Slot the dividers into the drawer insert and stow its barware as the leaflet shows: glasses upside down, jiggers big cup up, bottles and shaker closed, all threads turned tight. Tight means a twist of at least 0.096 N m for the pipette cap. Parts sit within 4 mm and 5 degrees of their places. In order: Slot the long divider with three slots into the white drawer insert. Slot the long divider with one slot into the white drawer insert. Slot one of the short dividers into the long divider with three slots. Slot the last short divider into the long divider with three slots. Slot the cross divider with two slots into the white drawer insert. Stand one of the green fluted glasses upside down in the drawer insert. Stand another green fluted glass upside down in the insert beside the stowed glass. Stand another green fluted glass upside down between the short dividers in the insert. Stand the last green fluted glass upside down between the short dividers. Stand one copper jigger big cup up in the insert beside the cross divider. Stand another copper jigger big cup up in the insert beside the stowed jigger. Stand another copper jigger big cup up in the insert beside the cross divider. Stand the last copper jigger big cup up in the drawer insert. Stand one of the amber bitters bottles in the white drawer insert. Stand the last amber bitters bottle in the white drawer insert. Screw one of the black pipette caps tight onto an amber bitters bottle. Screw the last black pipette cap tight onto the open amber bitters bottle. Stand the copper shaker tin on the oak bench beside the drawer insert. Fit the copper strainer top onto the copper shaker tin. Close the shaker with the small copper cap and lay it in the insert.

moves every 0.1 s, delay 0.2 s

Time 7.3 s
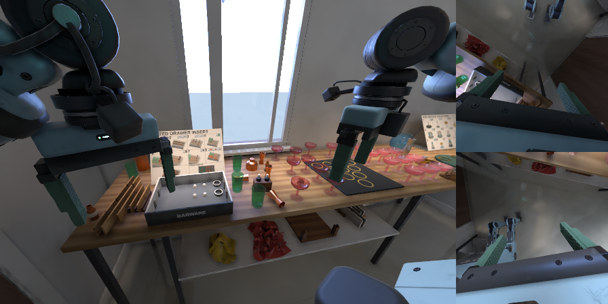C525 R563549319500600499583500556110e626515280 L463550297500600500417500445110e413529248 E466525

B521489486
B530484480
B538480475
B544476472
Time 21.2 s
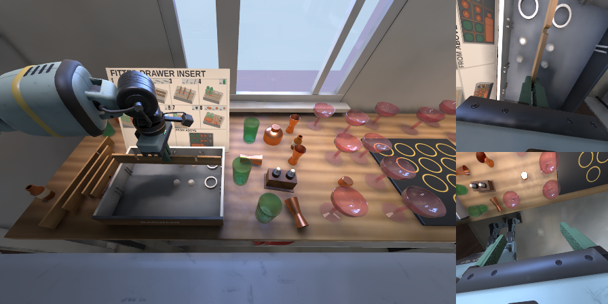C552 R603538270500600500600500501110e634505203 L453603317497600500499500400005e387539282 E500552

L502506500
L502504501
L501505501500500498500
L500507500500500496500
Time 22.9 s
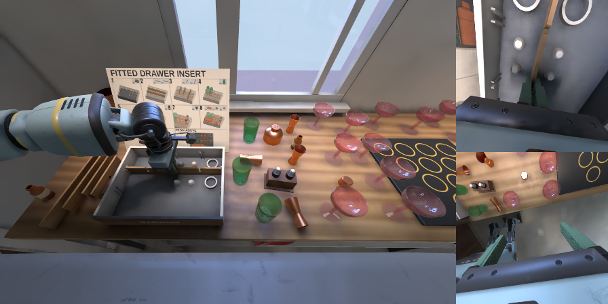C552 R603538270500600500600500501110e634505203 L454620318500600500499500400005e387549282 E500552

L500500500
L499491500e500492500
L499477500
L493471499500496500500
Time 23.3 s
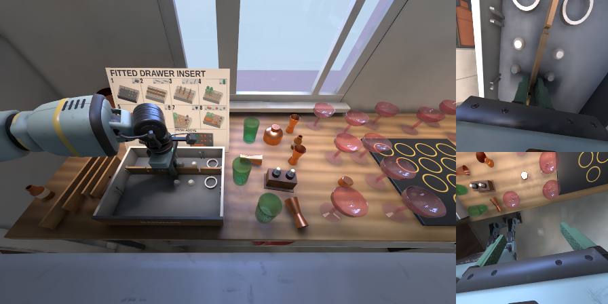C552 R603538270500600500600500501110e634505203 L454620317500600500499500400016e387549282 E500552

L482474498499490500500
L473482499500485500503
L469490499500482500500
L468494498500482500500
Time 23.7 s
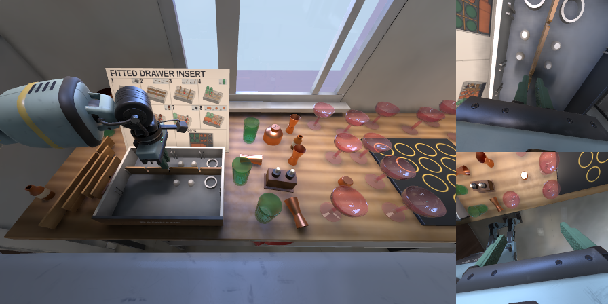C552 R603538270500600500600500501110e634505203 L448609317500600500509500400016e383544279 E500552

L467495498500482500500
L467495498500481500500e481496478
L467496498500481500500
L467496498500482500500
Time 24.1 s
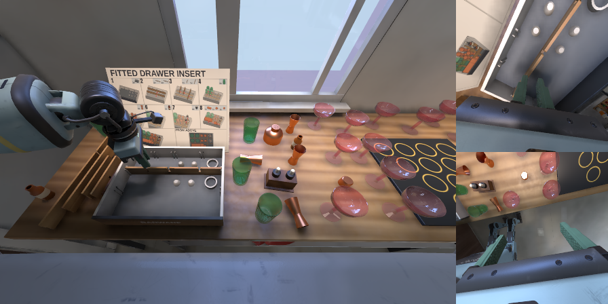C552 R603538270500600500600500501110e634505203 L434606316501600500537500407019e374543270 E500552

L468496499500482500500
L468498499500481501500
L467499498500482501500
L467500498500482500500
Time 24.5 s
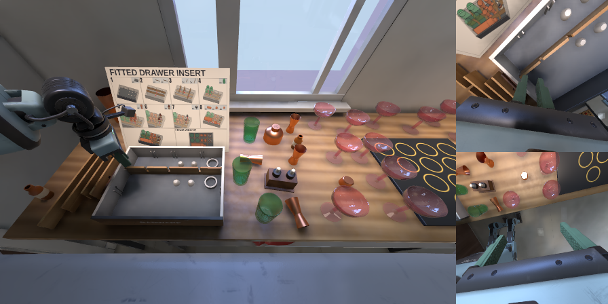C552 R603538270500600500600500501110e634504203 L419604315501600500562500421019e367542260 E500552

L467501498500481500500
L467501498499481500500e492499483
L467502499500482500500
L468503499500482501500
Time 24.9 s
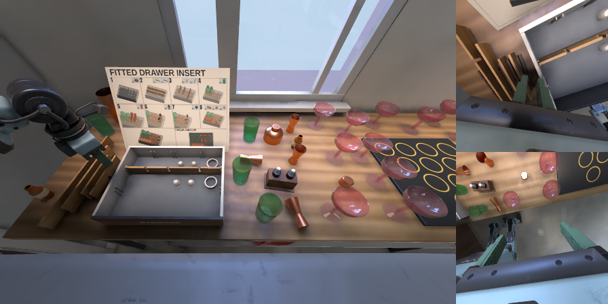C552 R603538270500600500600500501110e634504203 L405604315500600500582500442019e362543251 E500552

L468504498500482501500
L467502498500482500500
L467503498500481500500
L471506498500483500500
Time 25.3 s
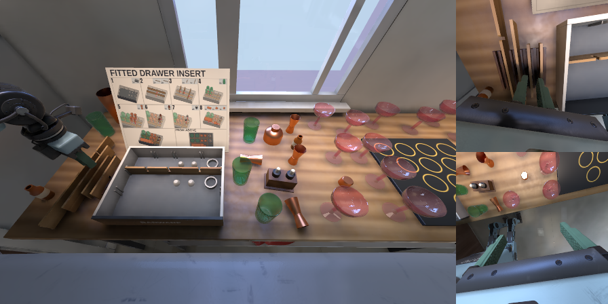C552 R603538270500600500600500501110e634505203 L390606314500600500594500467019e359544244 E500552

L477510499500487500500
L484510500500491501500
L491506499500495501500
L497502499
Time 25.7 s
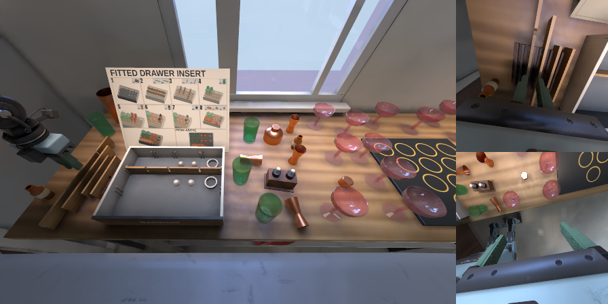C552 R603538270500600500600500501110e634505203 L378609313500600500600500490019e357546239 E500552

hold
hold
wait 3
L500512501
L501522501
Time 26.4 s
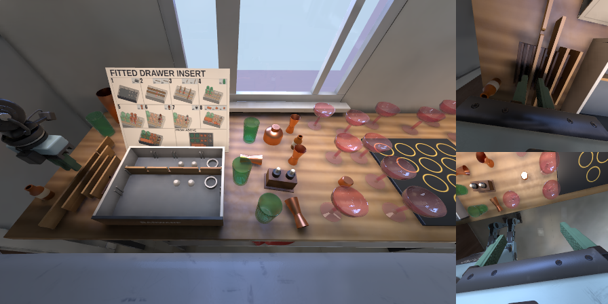C552 R603538270500600500600500501110e634505203 L377610313500600500600500493019e357546239 E500552

L500521500
L500516500
L500511500
L500506500
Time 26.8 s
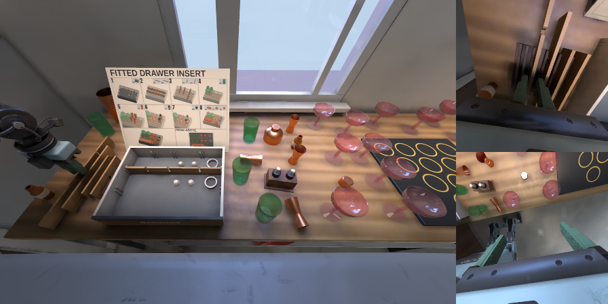C552 R603538270500600500600500501110e634504203 L377617313500600500600500493019e357548240 E500552

L500503500
hold
L500500500
L500499500500500499481
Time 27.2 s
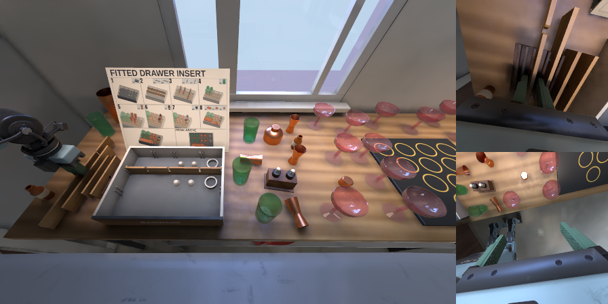C552 R603538270500600500600500501110e634505203 L377620313500600500600500493019e358548240 E500552

hold
L500500500
hold
hold
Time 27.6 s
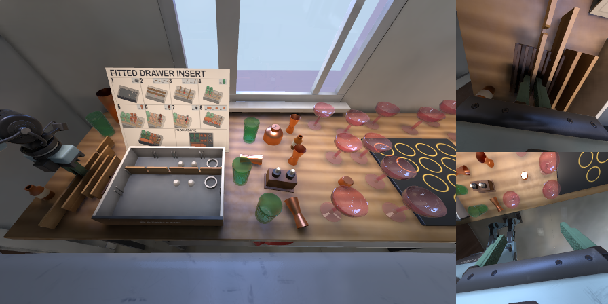C552 R603538270500600500600500501110e634505203 L377620313501600500600499493006e357548240 E500552

hold
L500486500
L500471500e498491495
L500462500500501500500
L502461499500504501500
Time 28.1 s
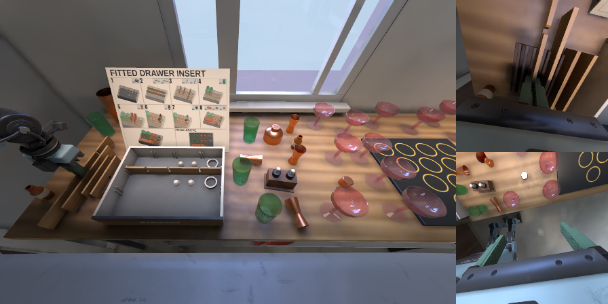C552 R603538270500600499600500501110e634504203 L377616313501600500600499493005e357546239 E500552

L512469497500510501500
L523480496500515500500
L530490495499518500500
L532495494499518500500
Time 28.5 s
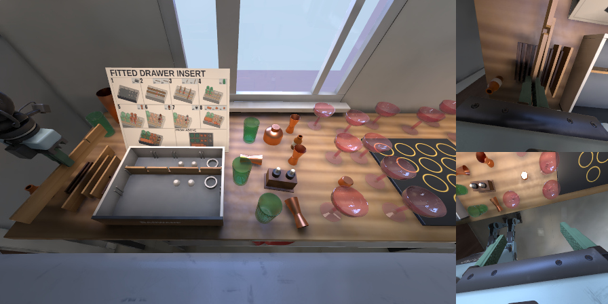C552 R603538270500600500600500501110e634505203 L380601313500600501598500482005e357544239 E500552

L533498494500518500500
L533500494500518500500
L532500493499518500500
L532500493499518500500e504495512
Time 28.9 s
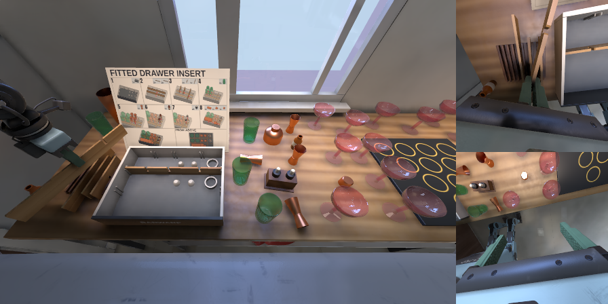C552 R603538270500600500600500501110e634505203 L395599310499600500590501456005e358543242 E500552

L533500494500518500500e505494513
L533499494500517500500
L532500493499517500500
L533500494499518500500
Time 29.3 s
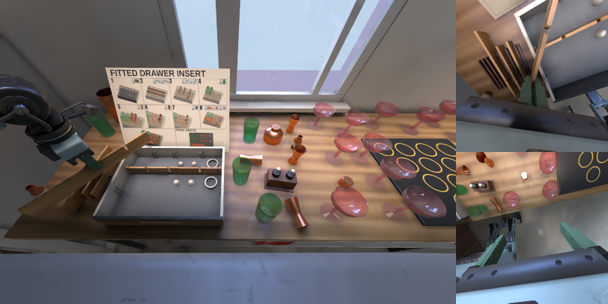C552 R603538270500600500600500501110e634505203 L408599307499600500576501435005e360542247 E500552

L533500494500518500500
L533500494500518500500
L532500494500518500500e513494521
L532500494500518500500
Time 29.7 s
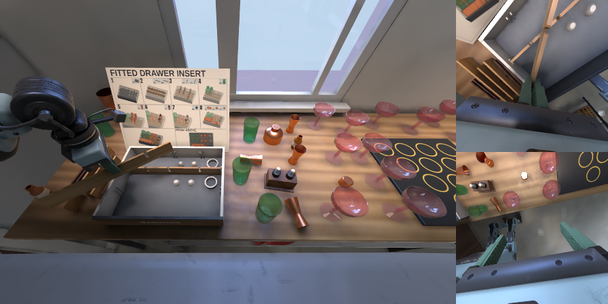C552 R603538270500600500600500501110e634504203 L422599304498600500556501417005e364541255 E500552

L533499494500518500500
L533500494499518500500
L533501493499517501500
L532502494500517501500
